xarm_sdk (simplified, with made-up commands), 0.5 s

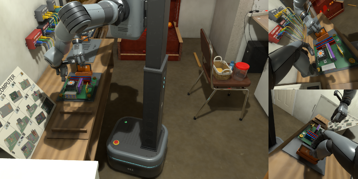R 384 23 95, -18 2 -98, -31 95 8, 3, tips 16 38 123, 24 58 125, 6 57 124, -14 43 56. L 356 293 155, 0 0 -100, -49 87 0, 16, tips 17 -24 108, 26 -69 109, 6 -44 75, -13 -40 66. Base. Camera -342 1202 872, 24 -77 -60, -96 -29 0
right.set_servo_cartesian([383.9, 23.3, 95.3, 175.6, -9.3, -161.5])
right.set_gripper_position(28)
right.move_thumb(16.5, 37.8, 123.2)
right.move_index(24.5, 57.9, 124.5)
right.move_middle(5.6, 57.1, 124.1)
right.move_ring(-13.6, 43.0, 56.3)
left.set_servo_cartesian([355.6, 293.3, 155.1, 179.9, 0.2, -150.6])
left.set_gripper_position(142)
left.move_thumb(17.3, -23.8, 107.7)
left.move_index(26.0, -68.9, 109.1)
left.move_middle(5.6, -43.7, 74.7)
left.move_ring(-13.1, -40.0, 66.2)
base.move(0.0, 0.0, 0.0)

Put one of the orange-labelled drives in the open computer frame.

right.set_servo_cartesian([384.1, 23.8, 81.2, 175.6, -9.3, -161.5])
right.set_gripper_position(0)
right.move_thumb(21.5, 66.9, 109.2)
right.move_index(23.5, 40.1, 116.7)
right.move_middle(5.6, 42.4, 116.3)
right.move_ring(-13.5, 43.1, 56.3)
left.set_servo_cartesian([355.8, 293.5, 154.9, 179.9, 0.2, -150.6])
left.set_gripper_position(144)
left.move_thumb(17.2, -23.9, 107.7)
left.move_index(25.6, -69.0, 109.1)
left.move_middle(5.6, -43.7, 74.3)
left.move_ring(-13.2, -40.0, 66.3)
